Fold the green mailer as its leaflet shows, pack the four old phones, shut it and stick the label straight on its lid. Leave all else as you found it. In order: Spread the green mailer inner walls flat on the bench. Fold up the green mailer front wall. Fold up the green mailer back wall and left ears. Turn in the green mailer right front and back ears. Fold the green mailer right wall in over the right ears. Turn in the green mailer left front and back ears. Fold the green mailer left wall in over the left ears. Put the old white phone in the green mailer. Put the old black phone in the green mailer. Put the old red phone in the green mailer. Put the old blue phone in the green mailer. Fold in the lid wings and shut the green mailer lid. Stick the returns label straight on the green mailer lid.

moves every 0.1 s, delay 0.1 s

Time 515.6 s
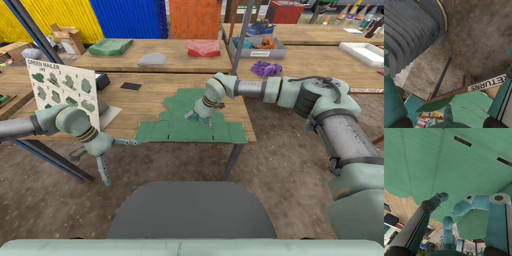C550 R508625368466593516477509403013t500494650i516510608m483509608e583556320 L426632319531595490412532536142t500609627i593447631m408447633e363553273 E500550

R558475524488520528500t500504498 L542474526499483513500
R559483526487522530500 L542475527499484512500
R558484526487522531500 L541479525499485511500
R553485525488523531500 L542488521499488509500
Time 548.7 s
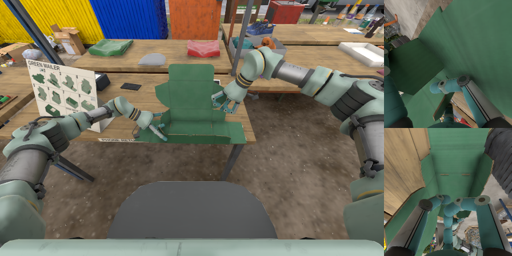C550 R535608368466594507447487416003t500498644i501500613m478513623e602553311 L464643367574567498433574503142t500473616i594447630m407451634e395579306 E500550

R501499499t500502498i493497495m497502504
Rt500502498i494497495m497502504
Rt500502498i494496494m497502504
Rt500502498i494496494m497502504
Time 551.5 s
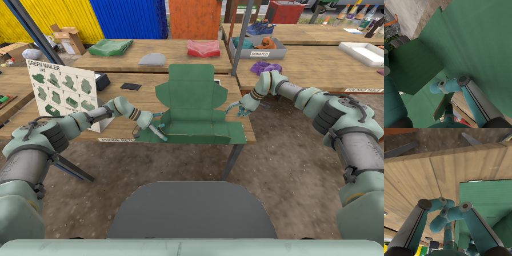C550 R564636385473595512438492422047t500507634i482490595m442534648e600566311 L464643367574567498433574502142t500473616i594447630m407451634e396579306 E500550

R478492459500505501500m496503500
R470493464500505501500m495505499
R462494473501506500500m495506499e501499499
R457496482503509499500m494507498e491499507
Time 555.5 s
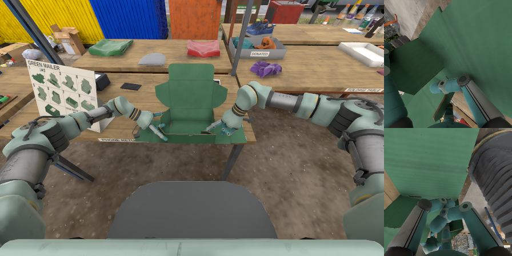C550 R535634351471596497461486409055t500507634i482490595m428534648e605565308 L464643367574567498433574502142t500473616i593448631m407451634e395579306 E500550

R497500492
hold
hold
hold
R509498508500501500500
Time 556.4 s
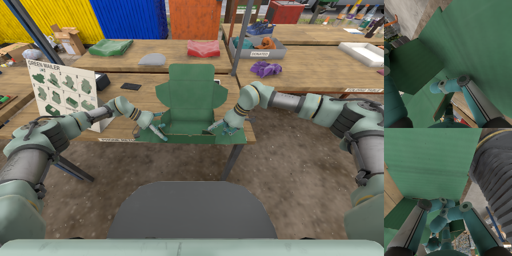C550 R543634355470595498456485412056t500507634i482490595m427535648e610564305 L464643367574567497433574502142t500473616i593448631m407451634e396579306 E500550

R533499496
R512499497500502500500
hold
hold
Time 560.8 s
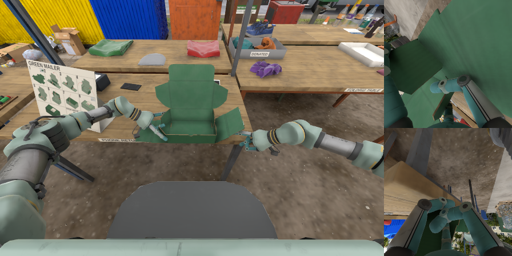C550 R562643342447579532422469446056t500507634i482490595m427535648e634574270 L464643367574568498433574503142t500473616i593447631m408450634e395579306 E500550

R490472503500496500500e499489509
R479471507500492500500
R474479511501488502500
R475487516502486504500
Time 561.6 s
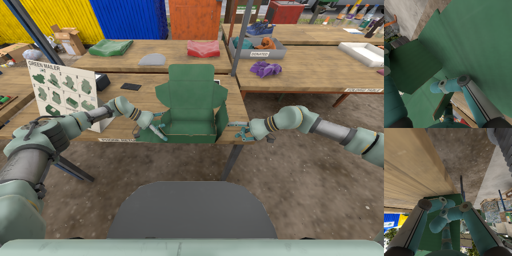C550 R552632349437575520438466430055t500507634i482490595m428535648e629574281 L464643367574568498432574502142t500473616i593447631m408450634e395579306 E500550

R476498517502485507500
R475499516502486507500
R474501512501488506500
R472501510501490504500
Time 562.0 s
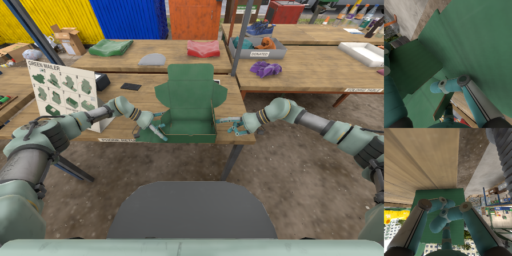C550 R543631355428568509455463418055t500507634i482490595m429536648e621578290 L464643367574568498433574502142t500473616i593447631m408450634e395579306 E500550

R470500506500494499500
R471499503500497495500
R479499500500499493500
hold
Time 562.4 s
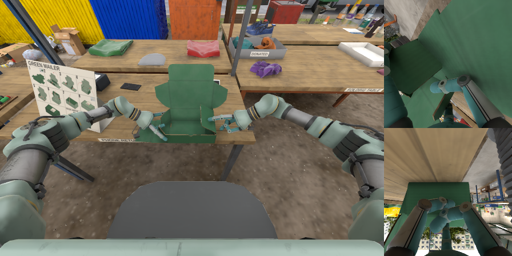C550 R534631358425566502464462414057t500507634i482490595m426536647e613580297 L463643367574567498433574502142t500473616i593447631m408450634e395579306 E500550

hold
Rm501498501
Rm501497501
Rm502496501
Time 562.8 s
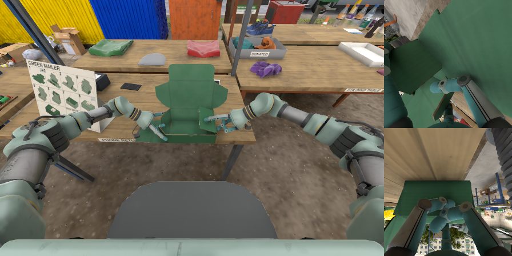C550 R532631358428569502463464414057t500507634i482490595m425536647e612579298 L464643367574568498432574502142t500473616i593447631m408450634e395579306 E500550

Rm502496501
Rm502495502
hold
Rm502495502
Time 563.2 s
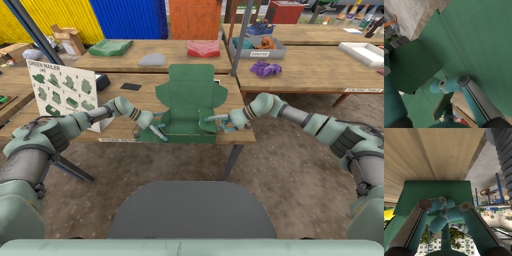C550 R532631358428569502463464414057t500507634i482490595m425534647e612579298 L464643367574567498433574502142t500473616i593447631m408450634e395579306 E500550

Rm502495501
Rm502494501
hold
Rm502495502
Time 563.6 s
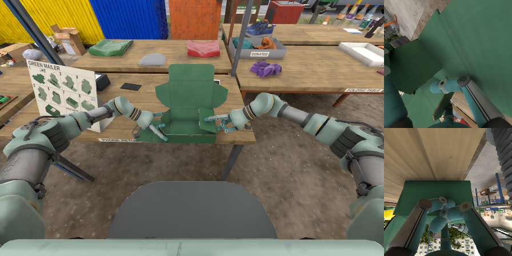C550 R532631358428569502463464414057t500507634i482490595m425532648e612579298 L464643367574567498433574502142t500473616i593447631m408450634e395579306 E500550

Rm502495502
Rm503495502
Rm503495501 Lm505499502
Rm502495501 Lm506500503
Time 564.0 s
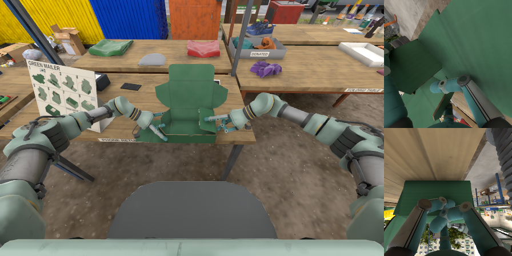C550 R532631358428569502463464414057t500507634i482490595m424530648e612579298 L464643367574568498433574502142t500473616i593447631m408450634e395579306 E500550

Rm502495501
Lm503499502
Rm502495502
Rm502495502
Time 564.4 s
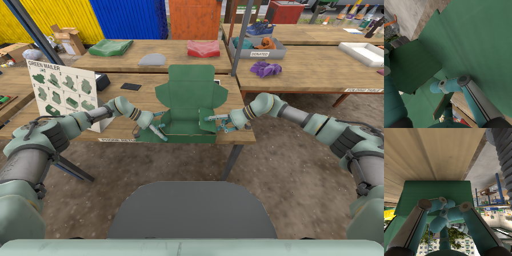C550 R532632358428569502463464414057t500507634i482490595m423529648e612579298 L464643367574568498433574502142t500473616i593447631m410450635e395579306 E500550

Rm502494502
hold
Rm502495501
Rm502495501
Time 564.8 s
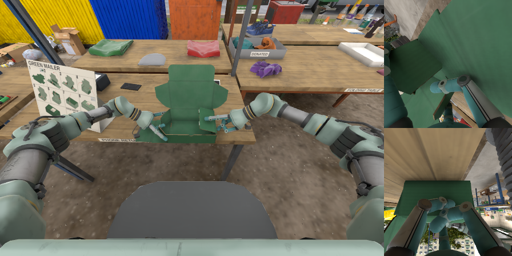C550 R532631358428569502463464414057t500507634i482490595m422526648e612579298 L464643367574567498433574503142t500473616i593447631m409450635e395579306 E500550

Rm502494501
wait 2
L501504497502501501500
L501505497504501502500
L501505497506501503500
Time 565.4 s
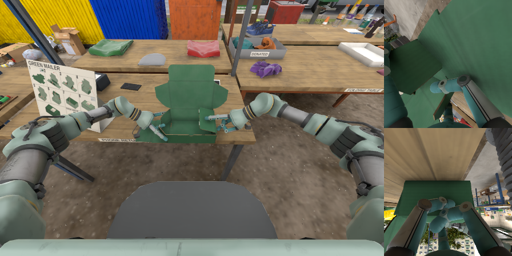C550 R532632358428569502463464414057t500507634i482490595m422524647e612579298 L464643367573568499432573503142t500473616i593447631m409450635e395579306 E500550

L501505497506501503500
L501505498505501503500
L501504498504501502500
hold
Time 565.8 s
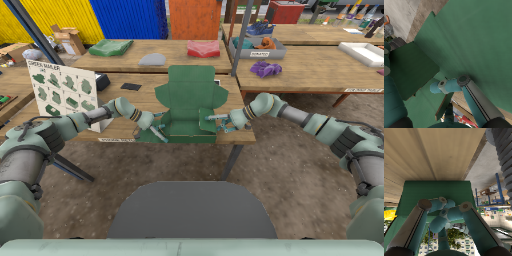C550 R532631358428569502463464414057t500507634i482490595m422524647e612579298 L464644367571571503429570507142t500473616i593447631m408452635e393578305 E500550

Lm504497502
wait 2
Li491504508m506499503
Lm507499504
hold
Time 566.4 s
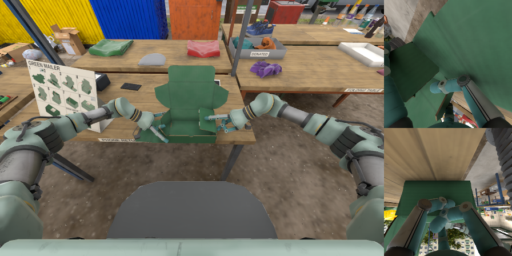C550 R532631358428569502463464414057t500507634i482490595m422524647e612579298 L464644367570571504429570508142t500473616i593447631m408452635e393578305 E500550

Lt500502500i493502505m505498502
L501504498t500501498i495502504m505497502
Lt500500498i496501503m504497502
Lt500501499m503497501
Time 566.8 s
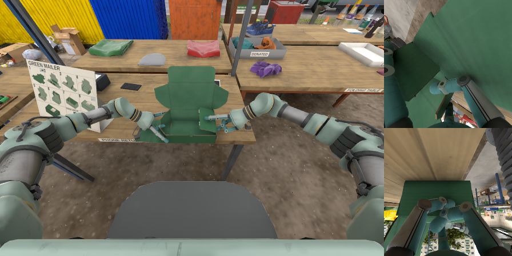C550 R532631358428569502463464414057t500507634i482490595m422524648e612579298 L464644367570571504429570509140t500473613i591448633m410453636e393578305 E500550

hold
hold
Lt500501499i489506508m502497500
Li488506509
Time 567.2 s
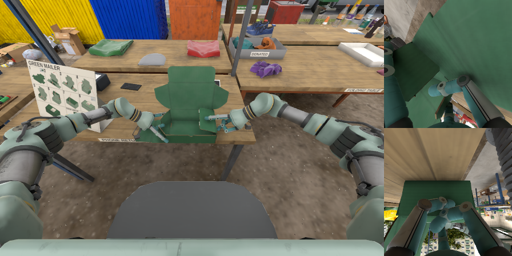C550 R532631358428569502463464414056t500507634i482490595m422523648e612579298 L464644367571571504429570509142t500472610i591448633m409452636e393578305 E500550

hold
Lt500502502i492503505
Lt500502503i494502504
Li494501503
Li495500503
hold
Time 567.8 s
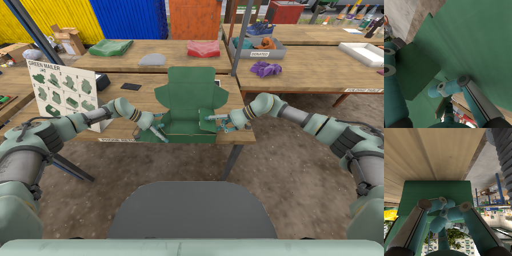C550 R532631358428569502463464414056t500507634i482490595m422523648e612579298 L463644367571571504429570509140t500471609i589450635m409452636e393579305 E500550

hold
Li488506508
Li487507509m503497501
Li488506508
Li489504507
Li491503506
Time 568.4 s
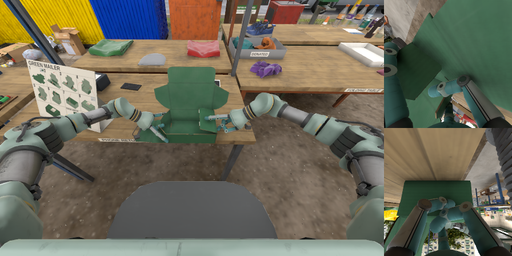C550 R532632358428569502463464414056t500507634i482490595m422523648e612579298 L463644367571571504429570509138t500471609i587451637m409452636e393578305 E500550

hold
Li491502505
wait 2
R500498502499499490500
R500496504499498481500
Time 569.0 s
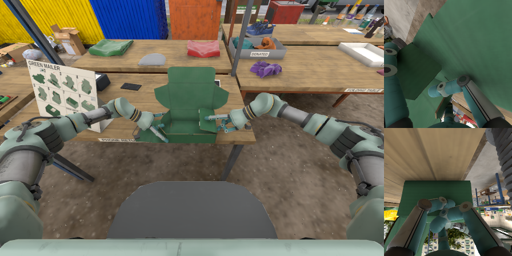C550 R532632358428569502463464414056t500507634i482490595m422523648e612579298 L463644367571571504429570509138t500471609i587451637m409452636e393578305 E500550

R499494505499499474500
R498495502499500472500
R498494500498503472500
R498494499498505472500
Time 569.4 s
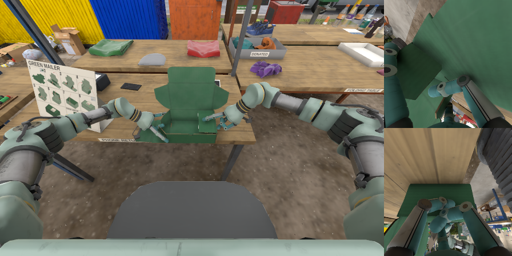C550 R532631360451587500455475414056t500507634i482490595m422522648e608569306 L464644367571571504429570509138t500471609i587451637m409452636e393578305 E500550

R498494500497508473500
R498495500497510474500
R498495500496513476500
R499496499495516477500
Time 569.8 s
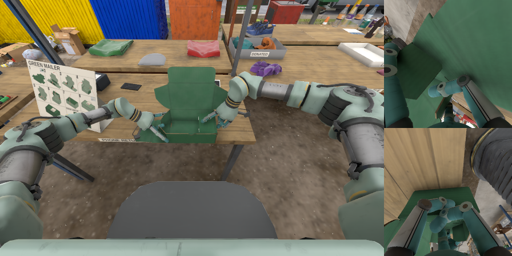C550 R532629360485599500439491421056t500507634i482490595m422523648e595556316 L464644367571571504429570509138t500471609i586451637m409452636e393578305 E500550

R500498499494519480500
R500499500494521482500
R500500500495522484500
R500500500495523485500
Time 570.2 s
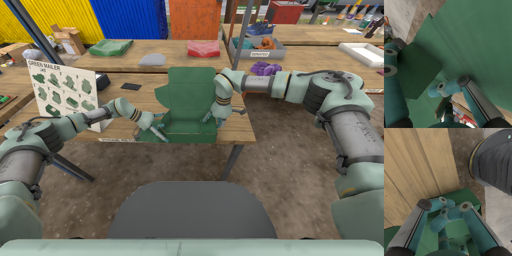C550 R533628360505600495423500436056t500507634i482490595m422524648e585552320 L464644367571571504429570509138t500471609i586451637m409452636e393578305 E500550

R500500500496524486500
R500500500497525487500t500501497
R500500499499525489500t500500497
R500500499501526490500
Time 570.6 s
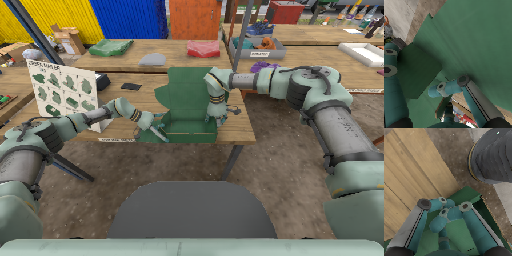C550 R533629359519597486409512461056t500506633i482490595m423525648e574551323 L464644367571571504429570509138t500471609i586450637m409452636e393578305 E500550

R500499499503526492500t500502496
R501499499505526492500t500505495
R502499499506527493500t500509492
R502499500507528494500
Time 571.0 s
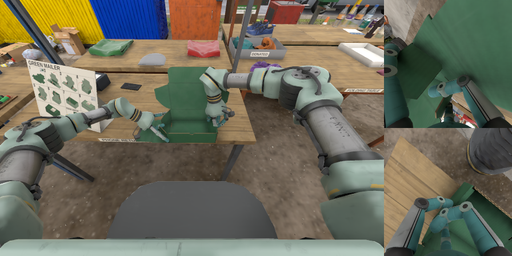C550 R532628359523596484403522490055t500503634i482490595m425536648e570551324 L464644367571571504429570509138t500471609i585450638m409452636e393578305 E500550

R502499500507529494500t500507499
R502498500507530494500t500512496
R502498500508531494500 Li493503504
R501498500509529495500t500517489 Li492503505m502497500
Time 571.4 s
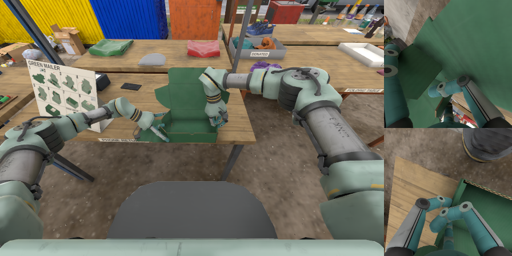C550 R532628359524596483406527521053t500502638i482490595m432542649e570552324 L464644367570571504429570509137t500471609i584450638m410451636e393578305 E500550

R502498501507522496500t500518487
Rt500518487
hold
hold
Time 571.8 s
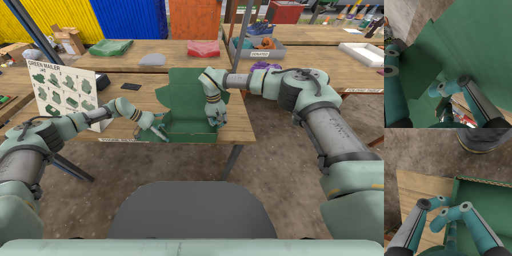C550 R532628358524596483412528539051t500501640i482490595m439552649e570552324 L464644367570571504429570509137t500471609i583450639m410450635e393578305 E500550

R503501501507501496500
R503502500511496494500
R504503500514493492500
R503503500513492492500
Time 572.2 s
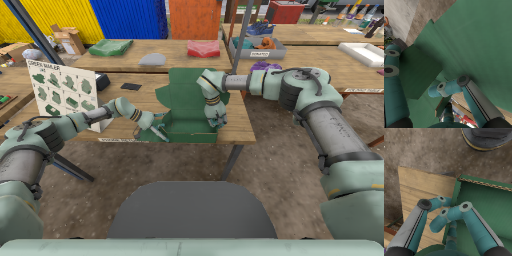C550 R532628358528595491411530535052t500503639i482490595m440550649e570552324 L464644367570571504429570509136t500471609i583451639m410450636e393578305 E500550

R502505501511495493500
R501507501508498495500
R502511501t500499498i501500502
R502514501t500496500i502500506
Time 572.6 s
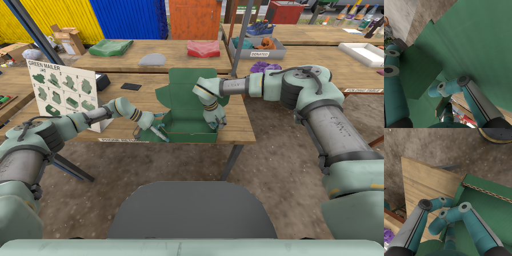C550 R533629359535594503410533529052t500504638i481489592m438546650e570551324 L464644367570571504429570509136t500472609i583451639m410450636e393578305 E500550

R503517501502503499500t500496500i504501510
R505518500t500502497i504503513
R507517500t500508494i502505513
Ri501507513
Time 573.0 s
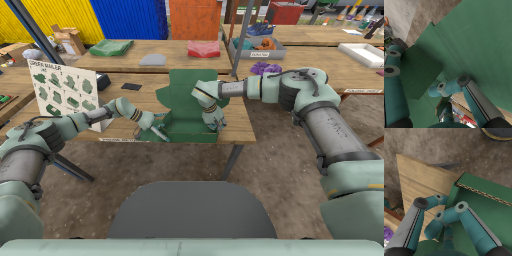C550 R532632360535594506410532529052t500496640i480486587m437539651e570552325 L464644368570571504429570509135t500472610i582451640m410450636e394578306 E500550

hold
Ri502506512
Ri501507513
hold
Ri501507513
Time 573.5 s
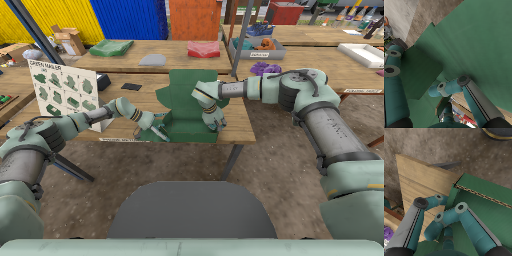C550 R532632360534594506410531529053t500497640i479487586m436539651e570553325 L464644368570571504429570509135t500472610i581451640m410450636e394579307 E500550

Ri501507513
Ri502506513
hold
hold
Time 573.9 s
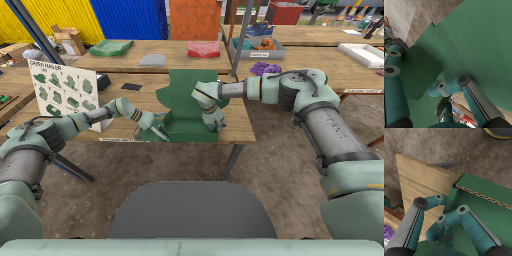C550 R532632360535593507410531529053t500496640i477490585m436539651e570553325 L464644368570571504429570509134t500472610i581451640m410450636e395579306 E500550

R512503500493494504500
R515492499488485508500
R516477499487479511500
R511462498490479511500i506498509m493486498
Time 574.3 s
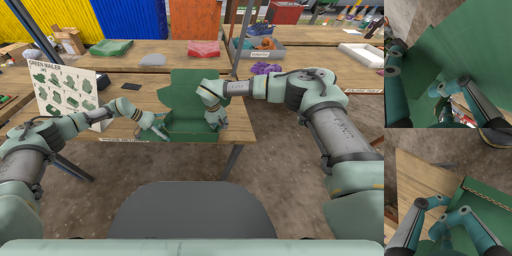C550 R534631359529596503405528515051t500499639i478492591m430533650e574552323 L465644368570571504429570509133t500471609i580452641m412449637e394578305 E500550

R501450499494478512500i507498508m499488500 Li495502503m499498498
R491447500497478512500t500503497i507497505m497491499 Li494502504
R479460505501475515500i502498499 L499503496i494502503m499497498
R469477509504473518500t500502499i498499496 L500503497500500500500i492504504m500497499
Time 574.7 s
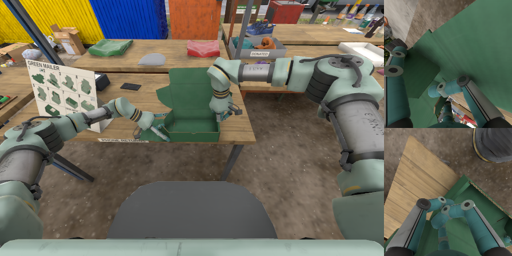C550 R533615359514599502402514486051t500505634i485490600m426521649e582543320 L464644367570571504429570510129t500471609i576454644m414449638e393578305 E500550

R464492513506472520500 Li493504503
R462496514507472521500 Li494503503
R462498515508472521500 Li494502503m501498500
R465498514508474520500i499500499 Lm501498499
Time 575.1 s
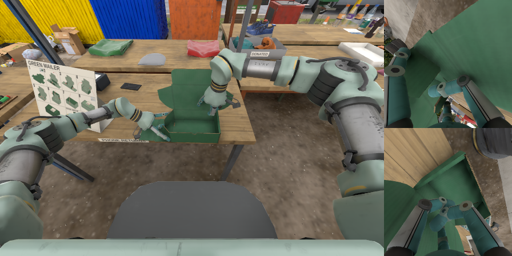C550 R519611364488599509412494454054t500507633i483489596m425520649e585545320 L464644367570571504429569510127t500471609i572456646m413447637e393578305 E500550

R476499510506482514500 Li494501502
Lm501498499
hold
hold
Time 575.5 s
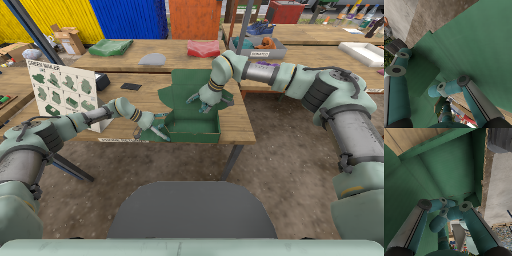C550 R511611368471595511425484436055t500507633i482489595m425520649e585551319 L464644367570571504429570510125t500471609i571457647m415447638e393578304 E500550

hold
hold
hold
Rt500494512i519511511m528493500 Li494502502m501498500
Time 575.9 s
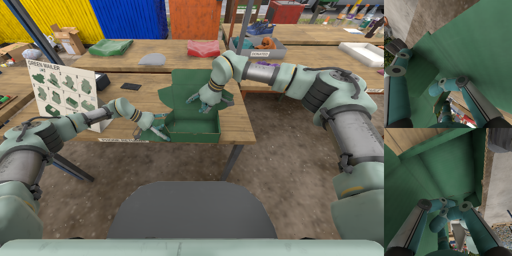C550 R511611368471595511424484436055t500507633i482489595m425520649e585551319 L464644367570571504429570510123t500473610i570457647m416447638e393578304 E500550

Ri533519514m550489482 Li492503503m500497499
Rt500497508i530518512m551490461 Li492504503
Ri518511506m529496461
Rt500499502i507504500m509502477 Lm502498500
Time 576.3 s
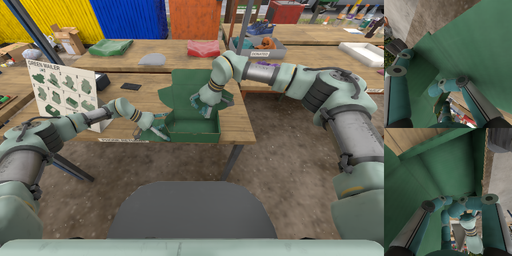C550 R511611367471595511424484437008t500502645i511507608m480507623e585551319 L464644367570571504429570510123t500472610i568459648m415446638e393578304 E500550

Rt500498502i503502499 Li494501502
Rm500501497
hold
Rm500500499
R502510498 L501501497
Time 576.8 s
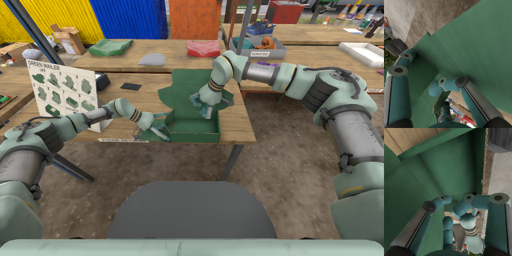C550 R511611367471595511424484437009t500500647i516510608m483509608e585551319 L464644367570571504429570510121t500472610i566460649m415445637e393578304 E500550

R504530496 L501501494
R506549493 L501502491
R507557492 L501502490i495501501
R506553493e501531496 L500502490i494502502m502498500
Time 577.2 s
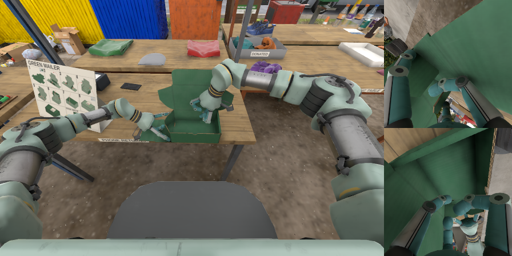C550 R512620367471595511424484437009t500500647i516510608m483509608e586557319 L464644365570571504429570510121t500472610i565460649m415445637e392578304 E500550

R504545495 L500502491i493503502
R502535497 L500502493
R501529498
R501521499 L500499498i497500501
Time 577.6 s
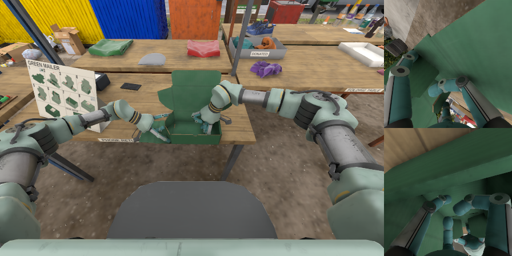C550 R513637365471595511424484437009t500500647i516510608m483509608e586566318 L464644363570571504429570509118t500472610i561462650m415445636e390578302 E500550

L500493499
L490488500i497500501
Rt500493504 L472487501i495502501m502498500
L453485500501501501500i494503501
